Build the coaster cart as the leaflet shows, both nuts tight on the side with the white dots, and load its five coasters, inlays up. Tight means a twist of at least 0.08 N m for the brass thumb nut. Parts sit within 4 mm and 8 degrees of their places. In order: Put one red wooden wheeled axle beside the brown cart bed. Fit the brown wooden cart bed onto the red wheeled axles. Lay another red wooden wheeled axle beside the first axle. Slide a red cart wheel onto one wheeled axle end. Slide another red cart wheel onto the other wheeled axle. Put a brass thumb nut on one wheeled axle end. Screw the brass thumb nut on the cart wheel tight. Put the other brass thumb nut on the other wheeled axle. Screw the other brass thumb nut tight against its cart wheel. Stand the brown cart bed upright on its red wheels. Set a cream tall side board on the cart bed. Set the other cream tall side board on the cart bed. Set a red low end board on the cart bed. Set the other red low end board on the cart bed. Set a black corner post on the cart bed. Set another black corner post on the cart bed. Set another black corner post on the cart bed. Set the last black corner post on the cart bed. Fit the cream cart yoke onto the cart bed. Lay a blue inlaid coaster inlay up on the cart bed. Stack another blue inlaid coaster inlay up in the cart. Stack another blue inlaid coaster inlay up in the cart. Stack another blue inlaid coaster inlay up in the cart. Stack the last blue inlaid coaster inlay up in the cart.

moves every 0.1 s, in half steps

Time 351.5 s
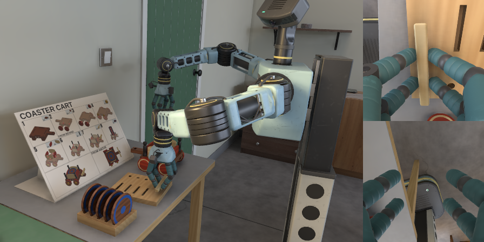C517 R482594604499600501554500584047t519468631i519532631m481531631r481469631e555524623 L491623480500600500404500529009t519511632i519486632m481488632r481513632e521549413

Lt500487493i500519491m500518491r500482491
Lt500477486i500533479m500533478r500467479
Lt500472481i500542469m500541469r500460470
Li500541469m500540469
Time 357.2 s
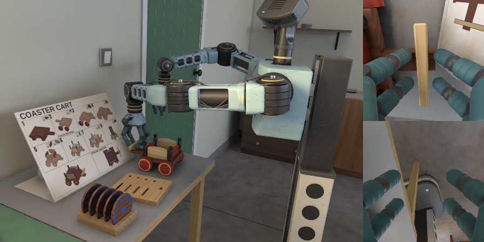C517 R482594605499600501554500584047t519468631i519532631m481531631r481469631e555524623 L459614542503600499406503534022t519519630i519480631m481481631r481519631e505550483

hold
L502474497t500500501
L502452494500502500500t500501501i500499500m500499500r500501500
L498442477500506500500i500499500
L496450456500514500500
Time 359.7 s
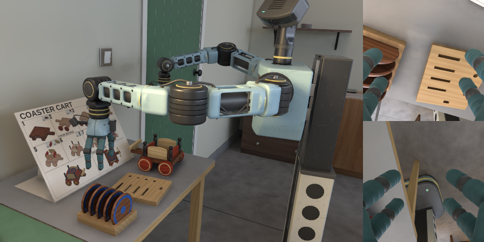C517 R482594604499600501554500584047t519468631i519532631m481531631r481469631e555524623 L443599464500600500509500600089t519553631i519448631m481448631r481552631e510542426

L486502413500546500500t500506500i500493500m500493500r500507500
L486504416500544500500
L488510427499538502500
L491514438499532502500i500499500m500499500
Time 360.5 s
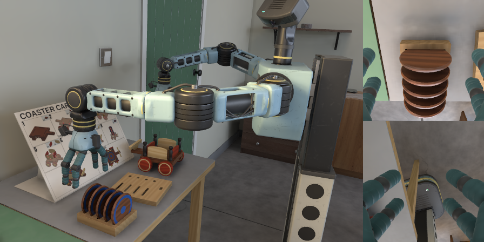C517 R482594604499600501554500584047t519468631i519532631m481531631r481469631e555524623 L440601445500600500543500590102t519559631i519441631m481441631r481559631e513543422

hold
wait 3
L502498504
L504496505
hold
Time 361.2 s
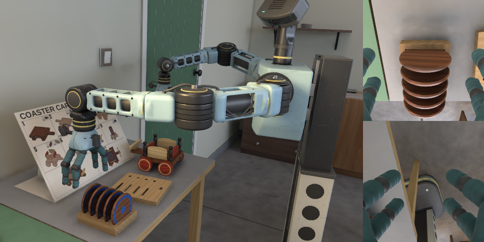C517 R482594604499600501554500584047t519468631i519532631m481531631r481469631e555524623 L440601445500600500543500590102t519559631i519441631m481441631r481559631e513543422

L503498502
hold
hold
L503520502
L505544503
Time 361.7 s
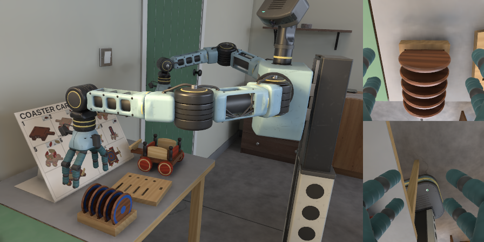C517 R482594604499600501554500584047t519468631i519532631m481531631r481469631e555524623 L440602445500600500543500590102t519559631i519441631m481441631r481559631e513543422

L505564503
L505572503
L503566502
L504556501
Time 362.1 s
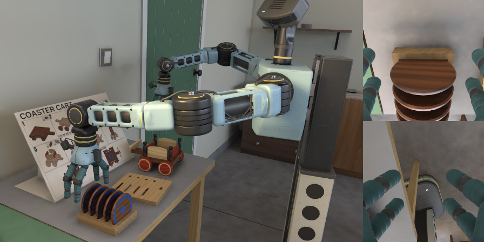C517 R482594604499600501554500584047t519468631i519532631m481531631r481469631e555524623 L440612446501600500543500590102t519559631i519441631m481441631r481559631e512547423

L503536499
L503518499
L502506501
hold
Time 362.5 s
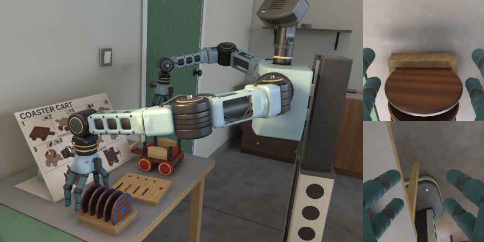C517 R482594604499600501554500584047t519468631i519532631m481531631r481469631e555524623 L440619446500600500543500590102t519559631i519441631m481441631r481559631e512549423

hold
Lt500495500i500505500m500505500r500495500
hold
Lt500495500i500505500
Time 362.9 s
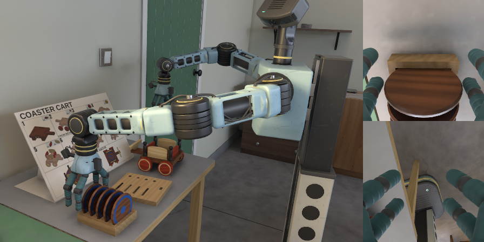C517 R482594604499600501554500584047t519468631i519532631m481531631r481469631e555524623 L440619446500600500543500590093t519554631i519445631m481445631r481555631e512549423

L504498501t500497500i500504500m500504500r500496500
Lt500493501i500512502m500511502r500489502
Lt500498500i500502500m500502500r500498500
Lt500493501i500512501m500512501r500488501
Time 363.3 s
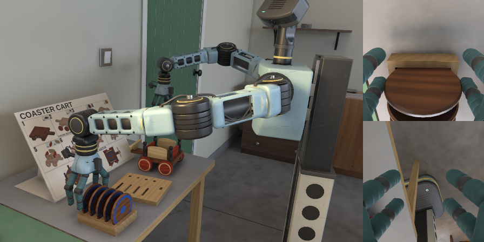C517 R482594604499600501554500584047t519468631i519532631m481531631r481469631e555524623 L440619446500600500543500590081t519549632i519452632m481448632r481552632e512549423

Lt500502499i500496499m500501499r500500499
Li500496499
hold
hold
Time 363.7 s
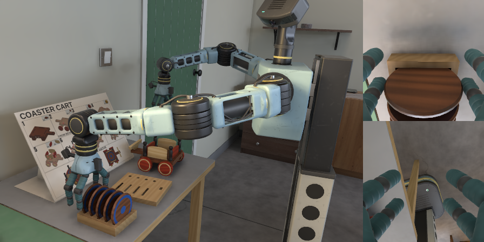C517 R482594604499600501554500584047t519468631i519532631m481531631r481469631e555524623 L440619446500600500543500590086t519551631i519449631m481448631r481553631e512549423

L502484501r500498500e497488505
L501470503
L499468502
L498478503
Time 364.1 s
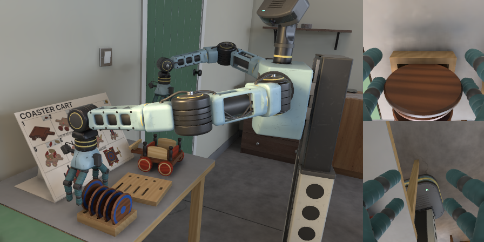C517 R482594604499600501554500584047t519468631i519532631m481531631r481469631e555524623 L440615446500600500543500590086t519551631i519449631m481447631r481552631e512547423

L495488504502500504500
L490494508504500508500m500502500r500498500
L483498511506500513500m500503501r500497501
L478502512508500517500
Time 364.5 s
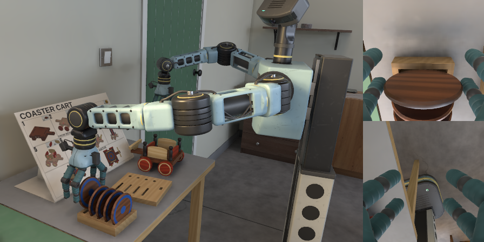C517 R482594604499600501554500584047t519468631i519532631m481531631r481469631e555524623 L438614447497600502543500590086t519551631i519449631m481448631r481552631e512547423

L475506512509500523500
L477512513512500525500
L479518513513500528500
L482524512513500528500
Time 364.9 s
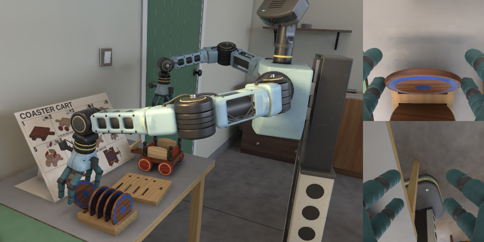C517 R482594604499600501554500584047t519468631i519532631m481531631r481469631e555524623 L432617450481598509543500590086t519551631i519449631m481448631r481552631e514548421

L487526508514500529500
L494528506514500529500
L499520502512500525500m500503500r500497500
L503508499509500518500
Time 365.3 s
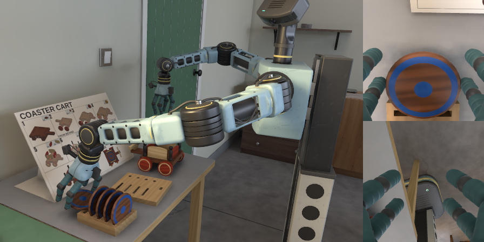C517 R482594604499600501554500584047t519468631i519532631m481531631r481469631e555524623 L430621451467593515543500590086t519551631i519449631m481448631r481552631e518550416

L503480499504500508500m500504500
L502456501500500500500
L498440503493500486500m500504501r500496501
L496440502487500472500
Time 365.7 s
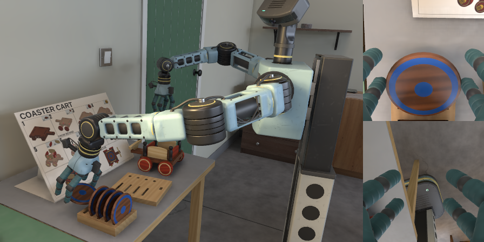C517 R482594604499600501554500584047t519468631i519532631m481531631r481469631e555524623 L430615450468594515543500590086t519551631i519449631m481448631r481552631e519549415

L497442505481500463500
L501446510481500463500
L517450533487494472500
L536454555492484483500
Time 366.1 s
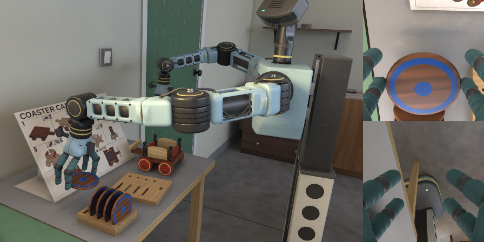C517 R481594604499600501554499584047t519468631i519532631m481531631r481469631e555524623 L430607452485599507542500591086t519551631i519449631m481448631r481552631e511546424

L557462581497474491500r500496500
L570466597497466493500
L577474609497462493500
L578478614497460493500
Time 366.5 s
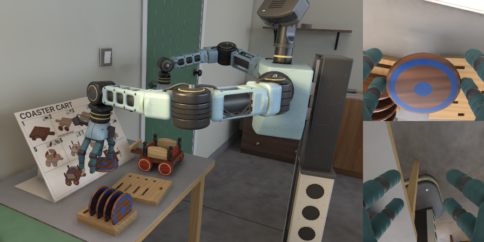C517 R482594604499600501554500584047t519468631i519532631m481531631r481469631e555524623 L442601470489599502522500597086t519551631i519449631m481448631r481552631e511543424

L577482616500460493500e480486530
L579484615500462493500e479488539
L579484615500462493500
L579486615500462493500
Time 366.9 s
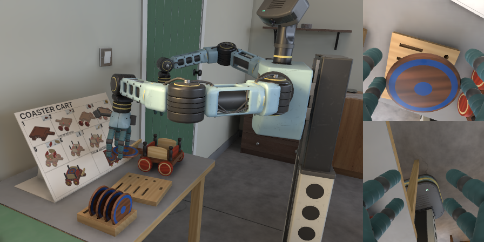C517 R482594604499600501554500584047t519468631i519532631m481531631r481469631e555524623 L453598487492600500502500600086t519551631i519449631m481448631r481552631e508541429

L579488615502462494500m500505500r500496501
L578490614502462494500
L579492613502462494500
L579494613503460492500
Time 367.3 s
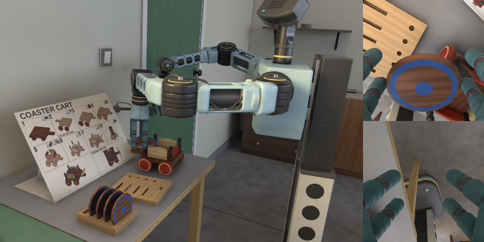C517 R482594604499600501554500584047t519468631i519532631m481531631r481469631e555524623 L466597507495600499479500598086t519551631i519449631m481449631r481552631e504541439

L577496611503460492500
L573500606503462492500r500495500
L561508589503468495500
L548512565502476497500m500504501r500494500
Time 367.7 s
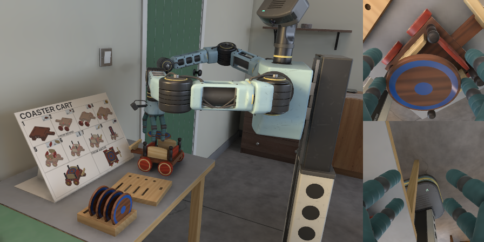C517 R482594605499600501554500584047t519468631i519532631m481531631r481469631e555524623 L479597525499600499457501590086t519551631i519449631m481449631r481552631e501542452

L531512537
L516506516503494499500
Lr500495501
hold
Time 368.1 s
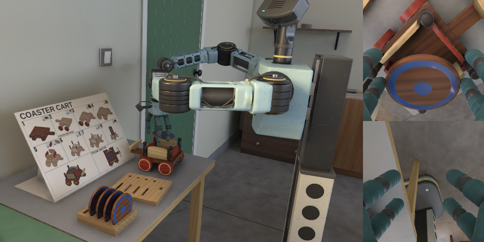C517 R482594605499600501554500584047t519468631i519532631m481531631r481469631e555524623 L482599530500600500452500588086t519551631i519449631m481448631r481551631e501543456

L501498498
hold
Lm500506501
hold
L501498496
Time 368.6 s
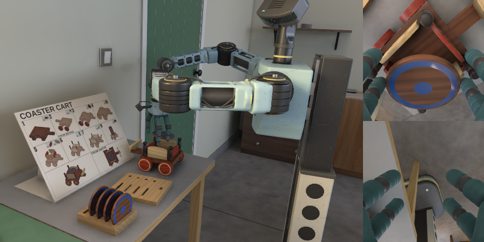C517 R482594605499600501554500584047t519468631i519532631m481531631r481469631e555524623 L482598531500600500452500588086t519551631i519449631m481448631r481551631e501543456

Lr500495501
hold
hold
L503510499
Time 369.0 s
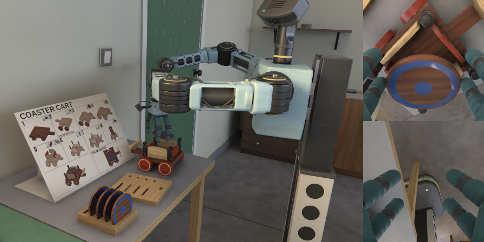C517 R482594604499600501554500584047t519468631i519532631m481531631r481469631e555524623 L482598530500600500452500588086t519551631i519449631m481448631r481552631e501543456

L503522502500502500500
L503532502
L503536499
L503540499
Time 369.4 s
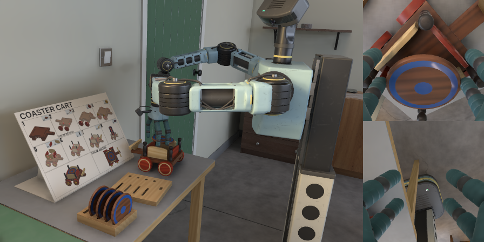C517 R482594605499600501554500584047t519468631i519532631m481531631r481469631e555524623 L482604531500600500453500588086t519551631i519449631m481448631r481552631e501545456

L504544498
L503546499
L501546498m500505500
L501542498
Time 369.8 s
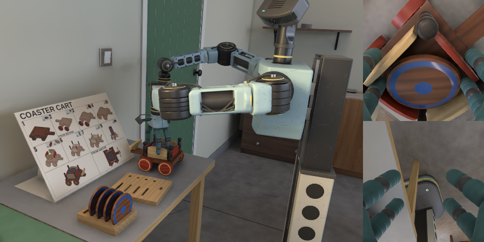C517 R482594604499600501554500584047t519468631i519532631m481531631r481469631e555524623 L482612531500600500453500588086t519551631i519449631m481448631r481552631e501549457

L501534498
L504520498
hold
hold
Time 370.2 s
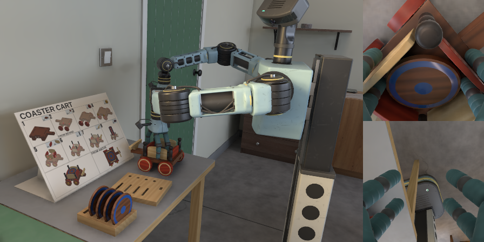C517 R482594604499600501554500584047t519468631i519532631m481531631r481469631e555524623 L482616531500600500453500588086t519551631i519449631m481448631r481552631e501551457

hold
Lt500504500i500496500m500502501r500498501
Lm500501501
Li500497500m500500501r500499501
Lt500501500
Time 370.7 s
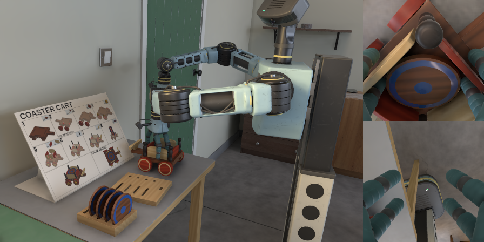C517 R482594605499600501554500584047t519468631i519532631m481531631r481469631e555524623 L482616531500600500453500588093t519555631i519446631m481447631r481552632e501551457

Lm500500501r500500501
Lr500501500
hold
Lm500499499r500501499
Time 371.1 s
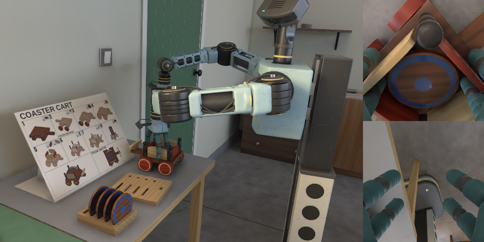C517 R482594604499600501554500584047t519468631i519532631m481531631r481469631e555524623 L482616531500600500453500588093t519555631i519445631m481447632r481553632e501551457

Lm500498499r500502499
hold
hold
hold
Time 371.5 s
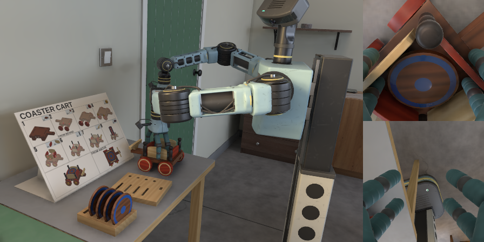C517 R482594605499600501554500584047t519468631i519532631m481531631r481469631e555524623 L482616531500600500453500588093t519555631i519445631m481446631r481554631e501551457

hold
hold
L503498499
L506492502e498490506
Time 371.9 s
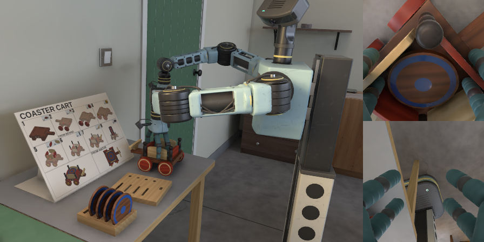C517 R482594604499600501554500584047t519468631i519532631m481531631r481469631e555524623 L482616531500600500453500588093t519555631i519445631m481445631r481555631e501551457

L506470502
L504448501
L501430498
L501424496
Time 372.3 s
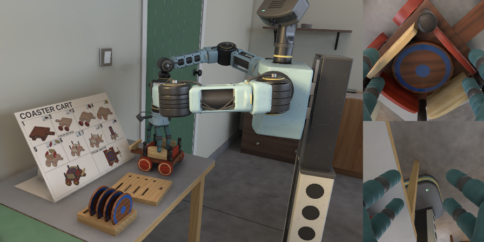C517 R482594605499600501554500584047t519468631i519532631m481531631r481469631e555524623 L483607531500600500453499588093t519555631i519445631m481445631r481555631e501547456

L497430486498502499500
L489442469498506499500
L475458440500516500500
L465472412500526500500
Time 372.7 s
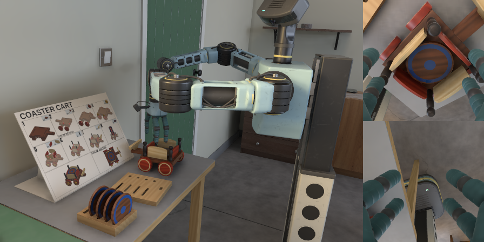C517 R482594605499600501554500584047t519468631i519532631m481531631r481469631e555524623 L480597525500600500458500591093t519555631i519445631m481445631r481555631e501542452

L457482392500534500500
L453488382498536499500i500499500m500499500r500501500
L452492381498536499500
L452496381498536499500t500501500i500498500m500498500
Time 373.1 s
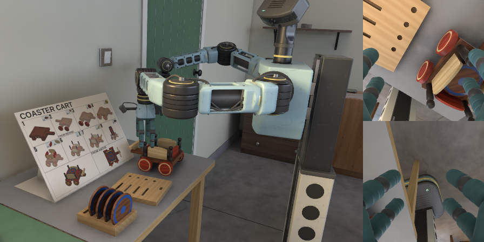C517 R482594604499600501554500584047t519468631i519532631m481531631r481469631e555524623 L472595505500600500478500598094t519555631i519445631m481445631r481555631e505541437

L452498381500536500500i500499500r500501500
L452500381499536502500t500502500i500498500r500502500
L452502381499536502500i500499500m500499500
L452502381499534502500t500502500i500498500m500498500r500502500
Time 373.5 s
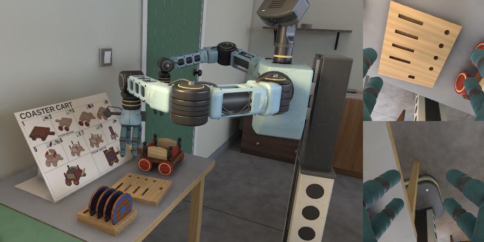C517 R482594604499600501554500584047t519468631i519532631m481531631r481469631e555524623 L464596487500600501497499600098t519557631i519443631m481443631r481557631e511542425

L452504381498534499500i500499500
L452504381497536501500t500501500i500498500r500501500
L452506381499536502500i500499500m500499500r500501500
L453508382499536502500
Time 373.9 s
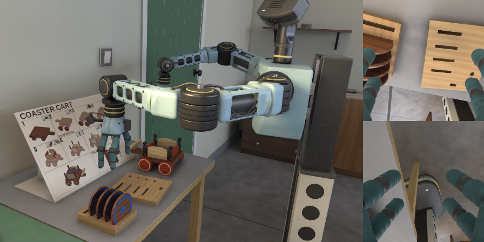C517 R482594604499600501554500584047t519468631i519532631m481531631r481469631e555524623 L454597463500600501521499598101t519558631i519441631m481441631r481559631e516542418

L454510385499536502500e510496485
L457512392499536502500
L465516412499530502500
L474520435499522502500
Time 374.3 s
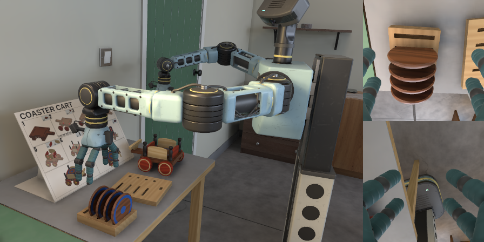C517 R482594604499600501554500584047t519468631i519532631m481531631r481469631e555524623 L448599447500600501538499592101t519558631i519441631m481441631r481559631e518542415

L486516464
hold
hold
hold
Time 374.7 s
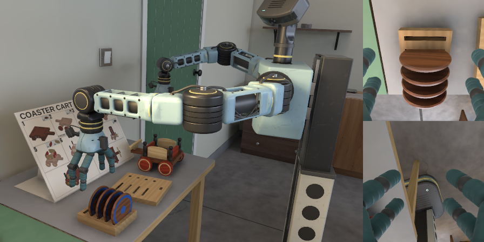C517 R482594604499600501554500584047t519468631i519532631m481531631r481469631e555524623 L445601442500600500543500590101t519558631i519441631m481441631r481559631e518543415

hold
L503498499
L503502499
L503520502
L506542506
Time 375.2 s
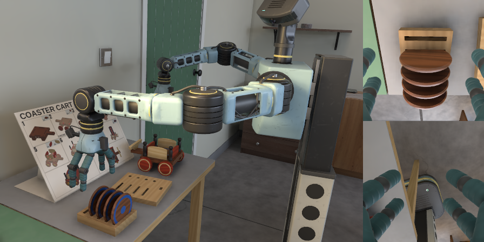C517 R482594604499600501554500584047t519468631i519532631m481531631r481469631e555524623 L445602442500600500543500590101t519558631i519441631m481441631r481559631e518543415

L506562506
L505570503
L503566502
L503556502
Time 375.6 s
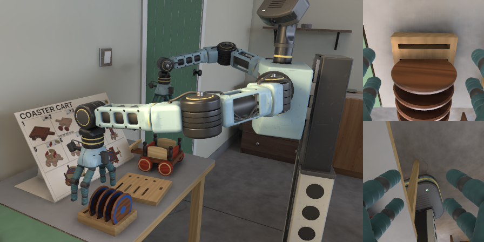C517 R482594604499600501554500584047t519468631i519532631m481531631r481469631e555524623 L446612443500600500543500590101t519558631i519441631m481441631r481559631e517546416

L503536502
L504520501
hold
hold
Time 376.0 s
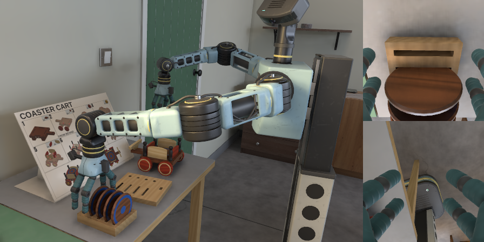C517 R482594604499600501554500584047t519468631i519532631m481531631r481469631e555524623 L446619443500600500543500590101t519558631i519441631m481441631r481559631e517548417

L502498501
Lt500494500i500505500m500505500r500495500
hold
Lt500494500i500505500m500505500r500495500
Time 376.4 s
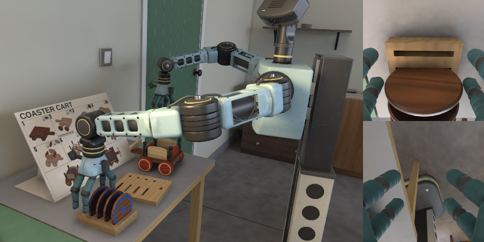C517 R482594604499600501554500584047t519468631i519532631m481531631r481469631e555524623 L446619443500600500543500590093t519554631i519444631m481444631r481556631e517548417

Lt500499500i500501500m500501500r500499500
Lt500493501i500510501m500509501r500491501
Lt500499500i500502500m500502500r500498500
Lt500495501i500507501m500507501r500493501
Lt500503500i500498500m500501500r500499500
hold
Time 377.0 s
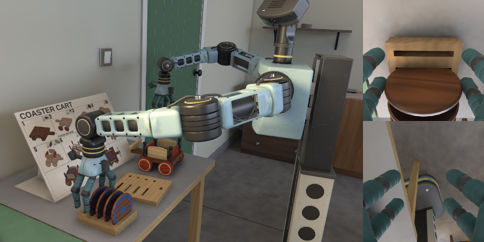C517 R482594604499600501554500584047t519468631i519532631m481531631r481469631e555524623 L446619443500600500543500590081t519549632i519451632m481448631r481552631e517548417

Li500497499
hold
Lm500501500r500498500
hold
Lm500502499
L503498502
